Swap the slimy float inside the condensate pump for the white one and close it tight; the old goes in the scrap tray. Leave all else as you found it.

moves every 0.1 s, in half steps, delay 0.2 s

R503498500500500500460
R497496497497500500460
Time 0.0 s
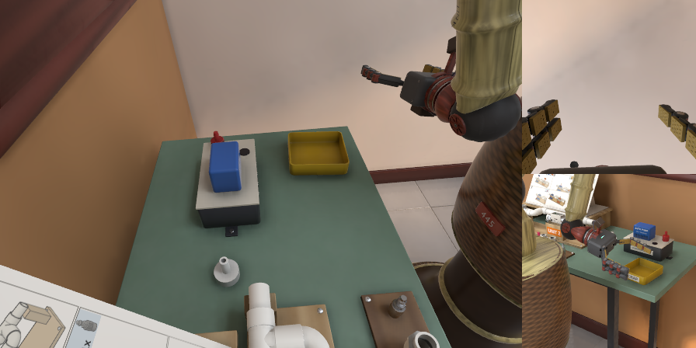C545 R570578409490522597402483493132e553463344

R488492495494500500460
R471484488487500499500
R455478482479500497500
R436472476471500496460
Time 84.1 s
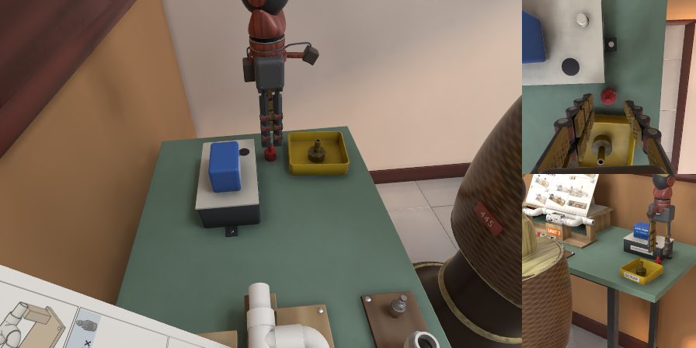C545 R499597383500600500492500600046e561447362

R501520498
R501538496
R500548497
R501548496
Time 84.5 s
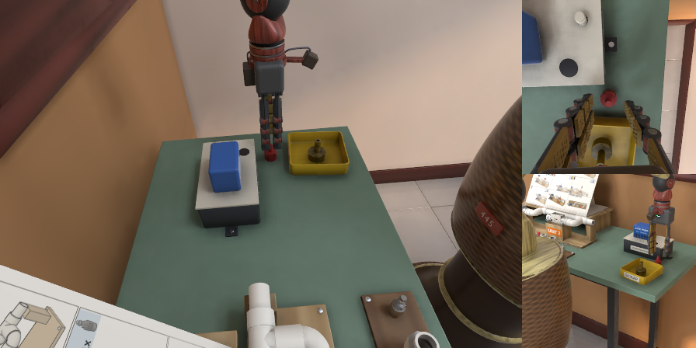C545 R499601383500600500492500600046e559449363

R501536498
R503522497
R504510498
hold
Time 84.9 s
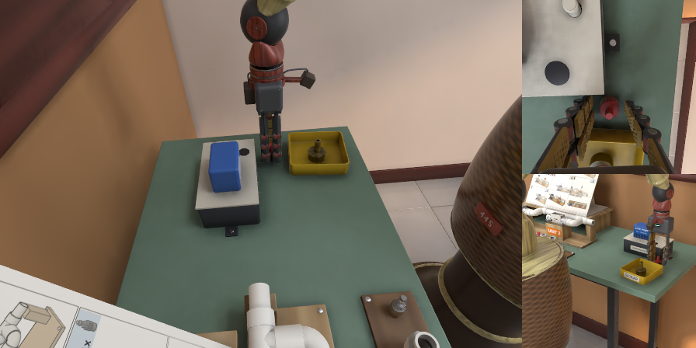C545 R499610383500600500492500600046e556455364

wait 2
R501496498500500500460
R501496498500500500460
R501496498500500500460
hold
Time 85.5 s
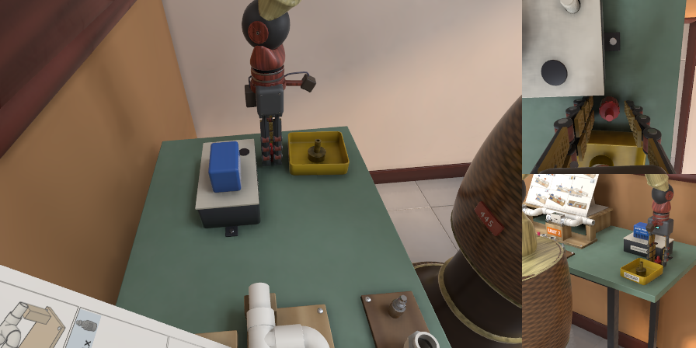C545 R499611383500600500492500600046e555456364

R503498500500500500460
R503498500500500500462
hold
hold
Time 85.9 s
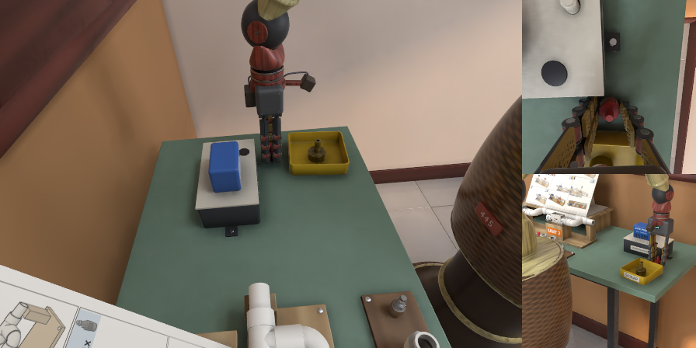C545 R499611383500600500492500600026e555456364

R503496497
hold
R501490498
R501478498500494500500
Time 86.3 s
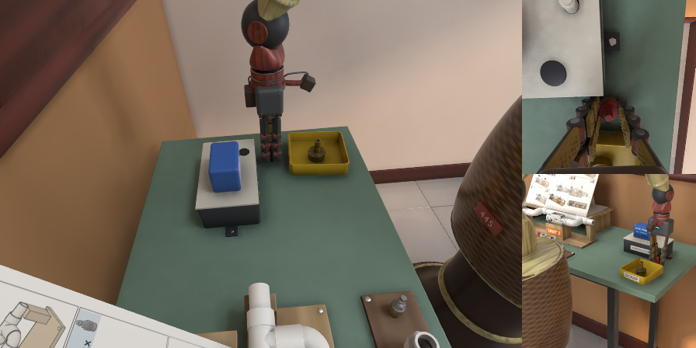C545 R499611383500600500492500600025e555456364

R501454498500486500500
R503430500501478498500
R498410499503472500500
R497404497500466500500
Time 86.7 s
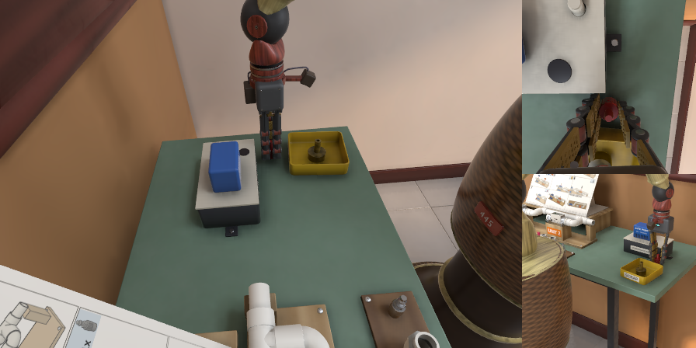C545 R499605383500600500486500599025e559450363

R487414494500464500500
R471436491498462499500
R453462483501462498500
R441484480501460498500
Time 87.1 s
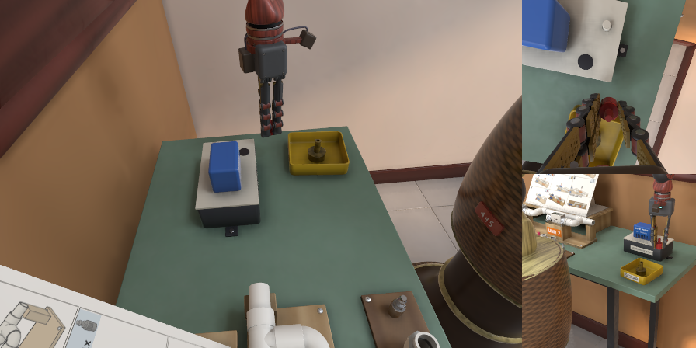C545 R497588382499600500463500593025e565442360

R436494476500460500500
R435496478499460502500
R437496477500462503500
R442500478500464503500
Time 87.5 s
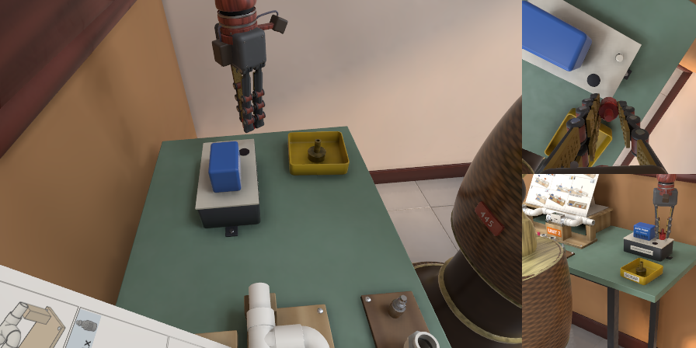C545 R484585378501600500438500579025e558447357

R449506479500470503500
R462514486500478500500
R478518492500486500500
R493516496
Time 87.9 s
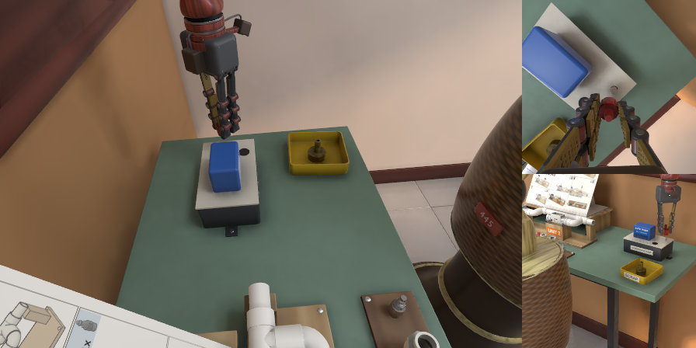C545 R473586375500600500422500562025e552453356

R501508498
hold
hold
hold
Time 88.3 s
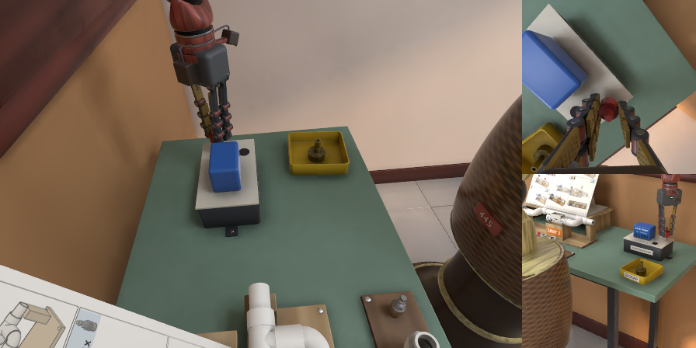C545 R471590374500600500419500559025e551455356

R501498498
hold
hold
R503498497499498502500
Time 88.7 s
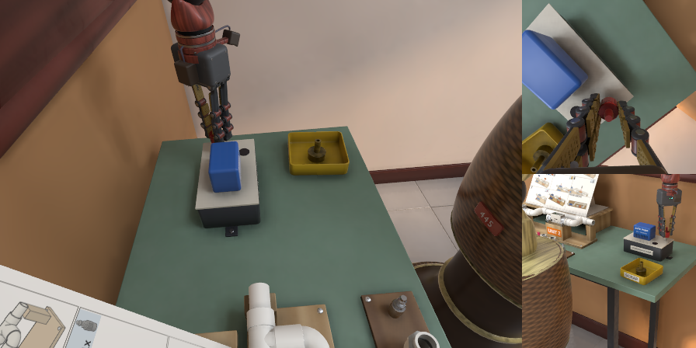C545 R470590374500600500419500559025e551456356

R501502496
R500504497
R501506498
R503506500
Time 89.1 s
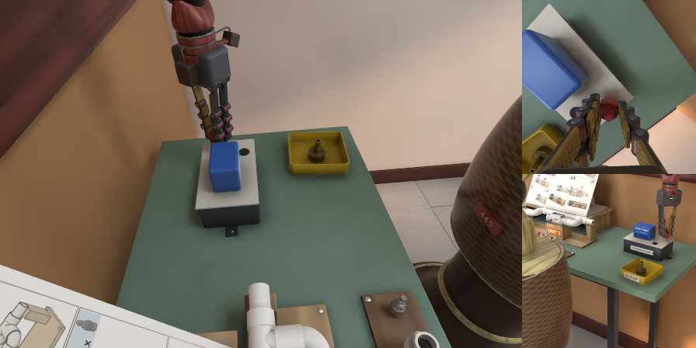C545 R470590374500600500419500558025e550456356

R504508498
R503510497
R501508498
hold
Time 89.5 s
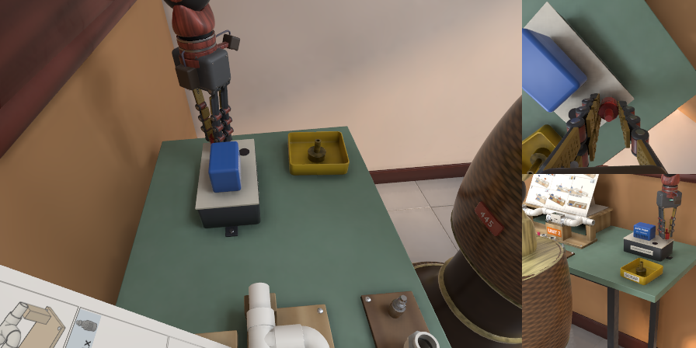C545 R470592374500600500419500558025e550457356

R500500497502500501500
hold
hold
R500500497502546501500
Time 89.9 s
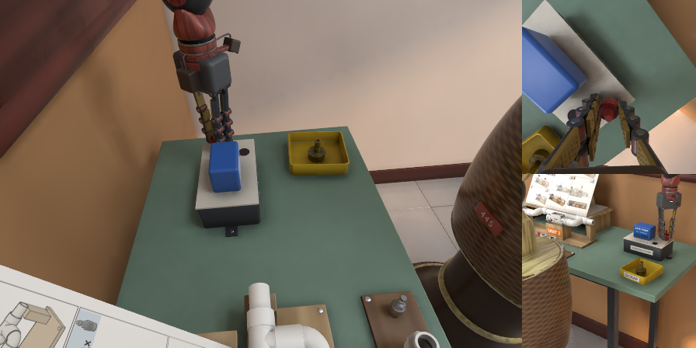C545 R470593374500600500418500558025e549458356

R500500497502590501500
R501500498502614501500
R501500498500616503500
R501500498500618503500
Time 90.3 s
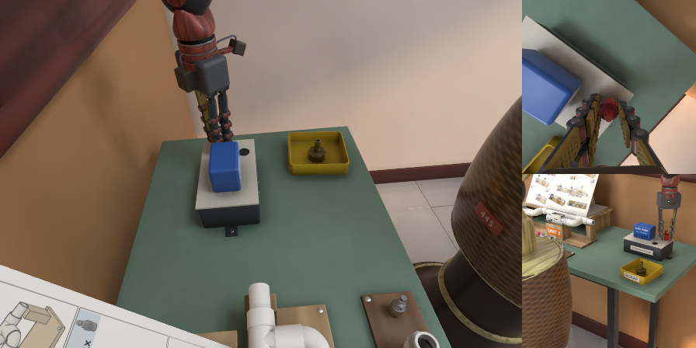C545 R470593374500600500447500585025e549458356

R500500497502618501500
R500500497502618501500
R500500497502618501500
R500500497502618501500
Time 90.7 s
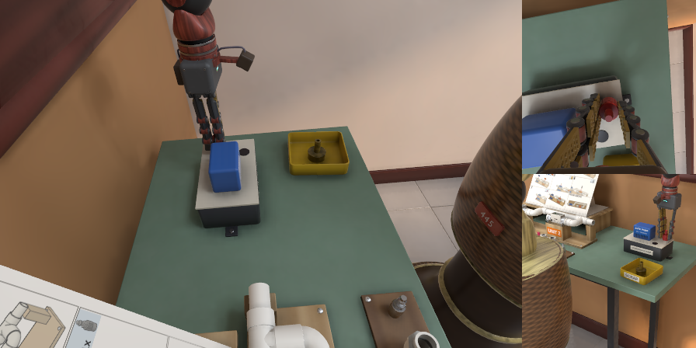C545 R471593374501600500526500597025e549458356

R500500497502618501500
R500500497502618501500
R500500497502616501500
R501500498502616501500
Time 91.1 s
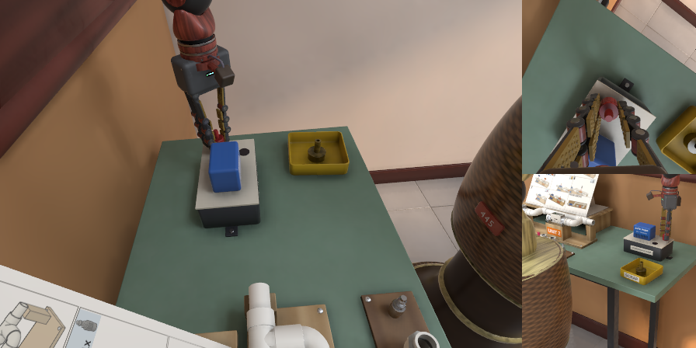C545 R471593374501600500589500546025e549458356

R501500498503618500500
R501500498501618498500
R501500498500618500500
R501500498500618500500
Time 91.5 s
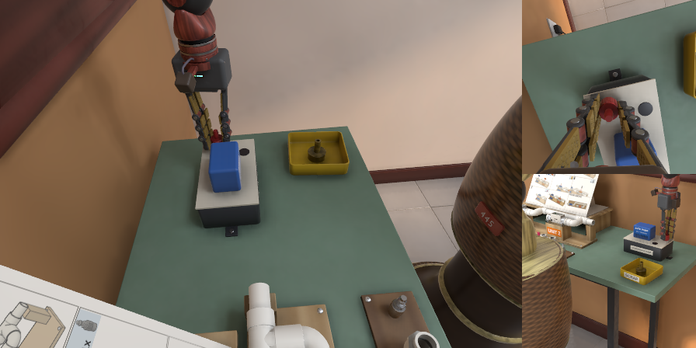C545 R471593374500600500594499467025e550458356

R501500498500618500500
R501500498500616500500
R501500498500610500500
R501500498500572500500
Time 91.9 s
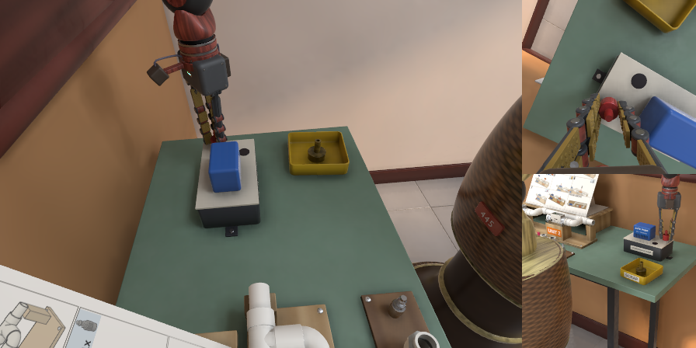C545 R471593374500600499540499408025e550458356

R501500498500530500500
hold
hold
R501496498
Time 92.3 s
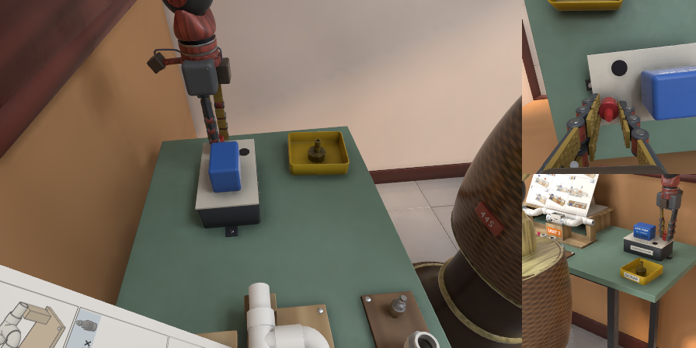C545 R471593374500600499500499400025e550458356

hold
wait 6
R503496500500500500511
hold
hold
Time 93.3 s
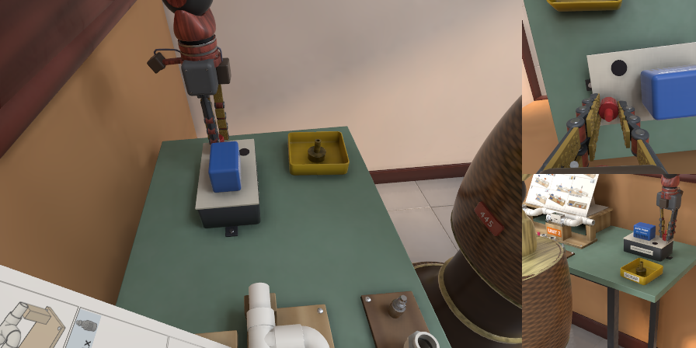C545 R471593374500600500499500400025e550458356

hold
hold
hold
R503496497
R503496497500472500500
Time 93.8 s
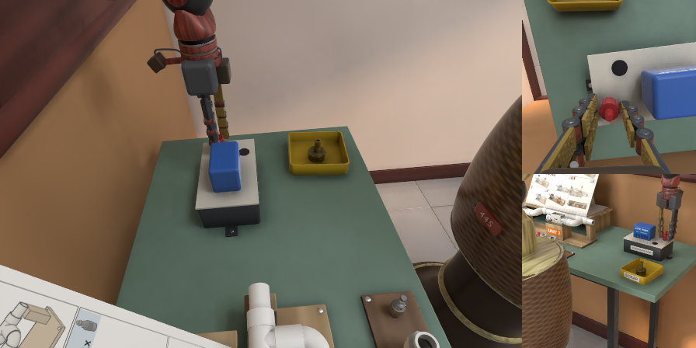C545 R471593374500600500499500400036e550458356

R503498497500426500500
R501500498500394500500
R501498498500384500500
R501496498500382500500
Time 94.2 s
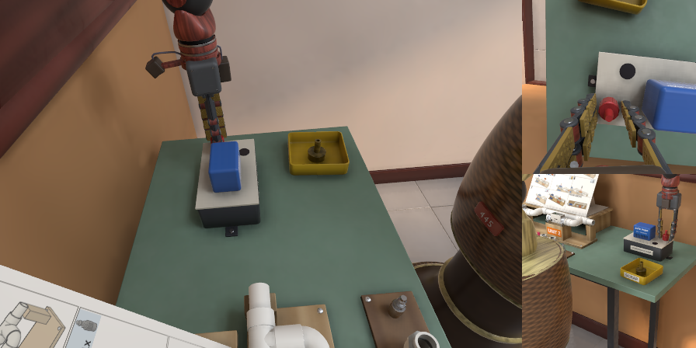C545 R470594374500600500541499409036e550458356

R503496497500382500500
R504496498500382500500
R504496498500382500500
R503496500500382500500
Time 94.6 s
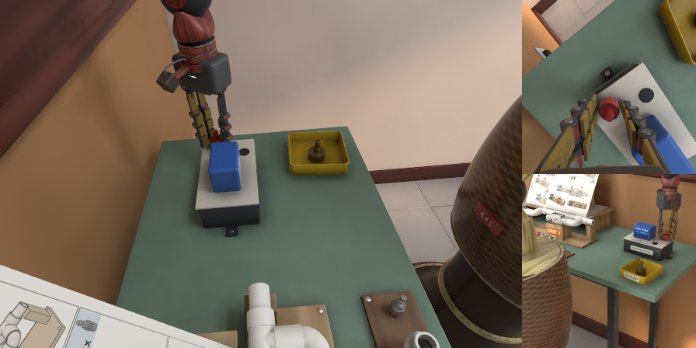C545 R470594374501600500595499469036e550458356

R501496498500382500500
R501496498500382500500
R501496498500382500500
R503496500500382500500
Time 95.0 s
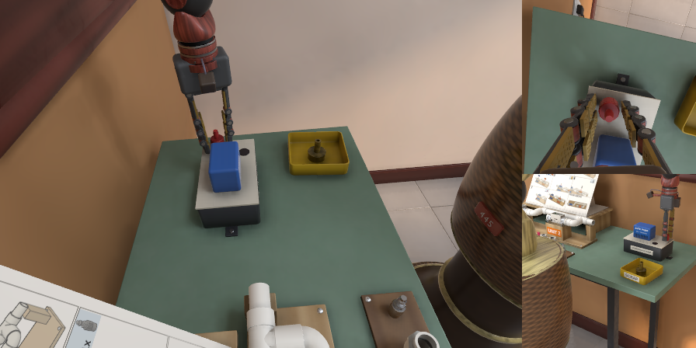C545 R470593374500600500587500550036e550458356

R501496498500384500500
R501496498500384500500
R503496497500382500500
R504496498500382500500
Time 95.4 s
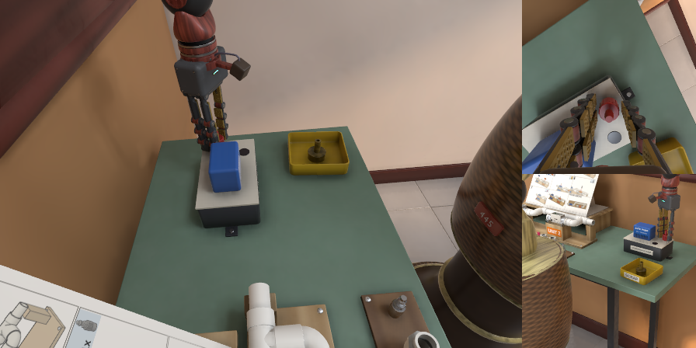C545 R470594374500600500522500598036e550458356

R504496498500382500500
R501496498500382500500
R501496498502382501500
R501496498502382501500
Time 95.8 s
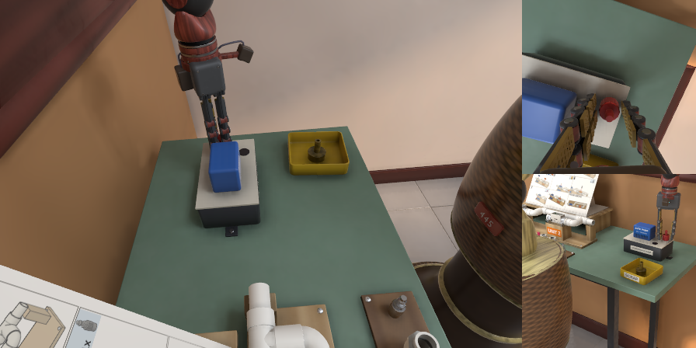C545 R470593374500600500442500581036e550458356

R504496498500382500500
R501496498500382500500
R503496500500382500500
R503496497500382500500
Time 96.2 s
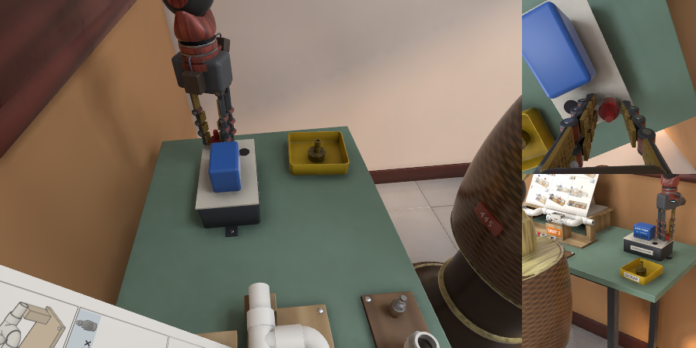C545 R470593374500600500401500512036e550458356

R503496497500384500500
R503496497500412500500
R503496500500456500500
hold
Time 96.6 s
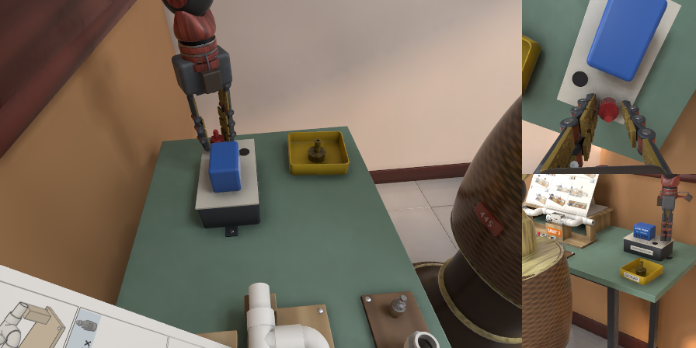C545 R470593374500600499420500439036e550459356

hold
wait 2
R503496497
R504496495
hold
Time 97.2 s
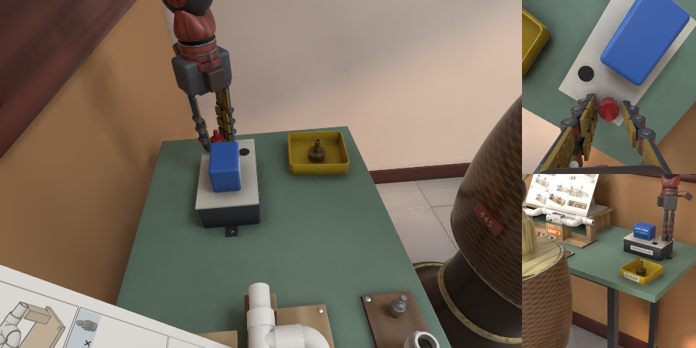C545 R470593374500600499424500436036e550459356

hold
hold
R501496498500500500463
hold
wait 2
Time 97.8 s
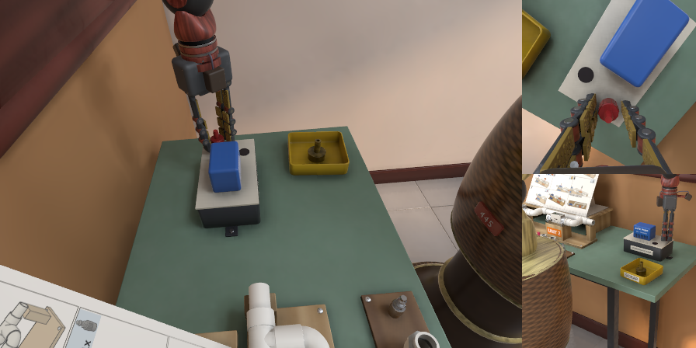C545 R471593374500600499423500436036e550458356

hold
hold
hold
hold
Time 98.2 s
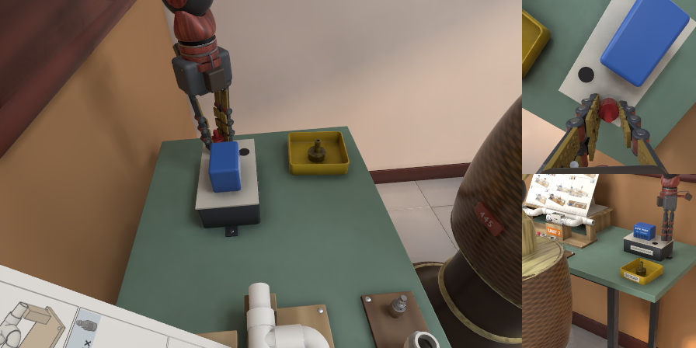C545 R471593374500600499423500436026e550458356

R501496498502510501500
R501496498502550501500
R501496498502592501500
R501496498500614500500
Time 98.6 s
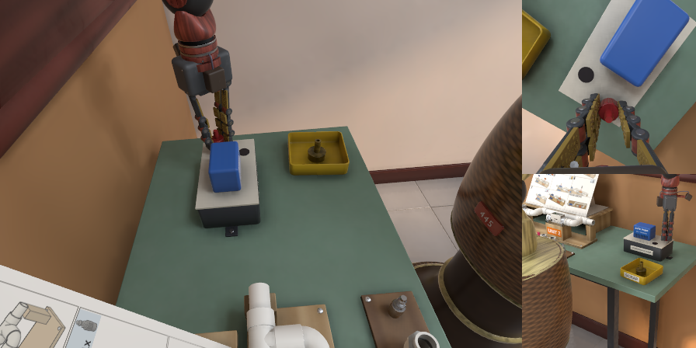C545 R471593374500600500420500440025e550458356

R501496498500618500500
R503496497500618500500
R504496498502618501500
R504496498502618501500
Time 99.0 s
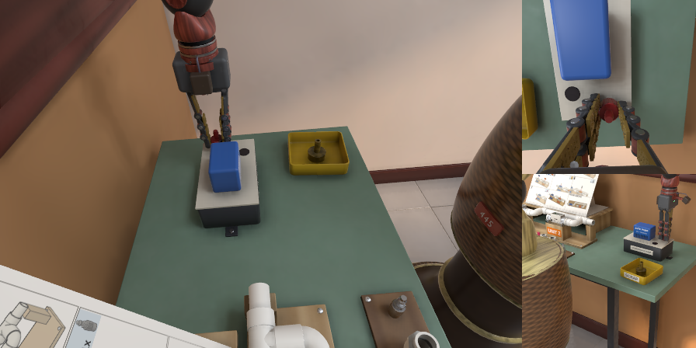C545 R470594374500600500401500515025e550459356

R504496498500618500500
R504496498500618500500
R504496498502618501500
R505496497502618501500
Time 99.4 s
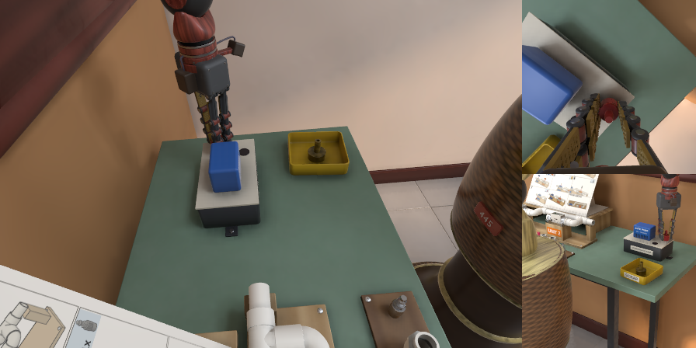C545 R470594374500600500444500583025e550459356

R505496497502618501500
R505496497502618501500
R505496497502618501500
R504496495502618501500
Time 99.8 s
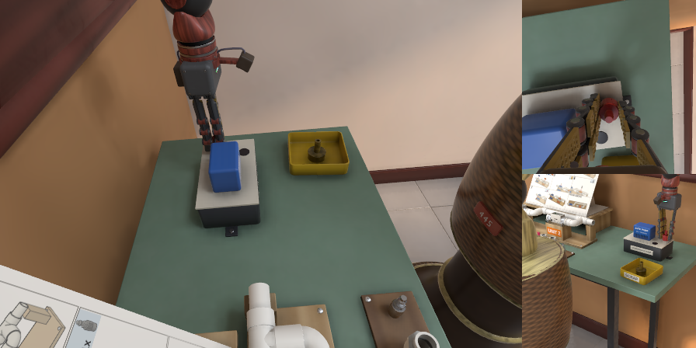C545 R470594374500600500524500597025e550459356

R504496495500618500500
R504498495500618500500
R504498495500618500500
R504498495500618500500
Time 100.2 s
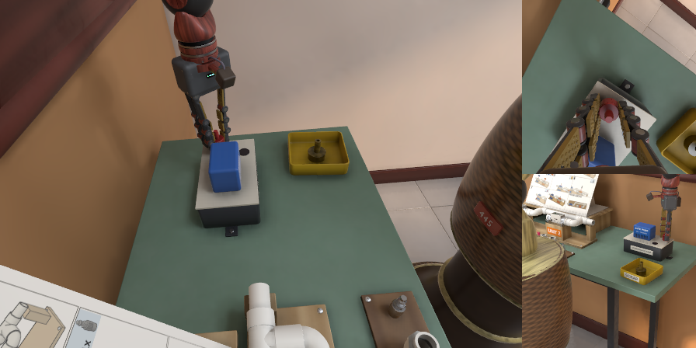C545 R470594375500600500588500547025e551459356

R502498494500618500500
R502498494500618500500
R502498494500618500500
R502498494500618500500
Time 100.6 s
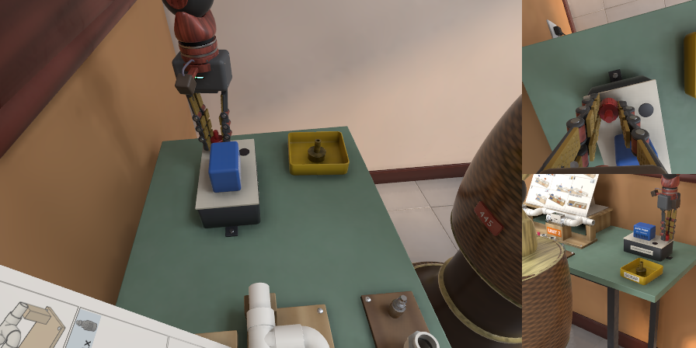C545 R471594375500600500594500466025e551459356

R502498494500618500500
R501498496500618500500
R501498496500608500500
R501498496500566500500
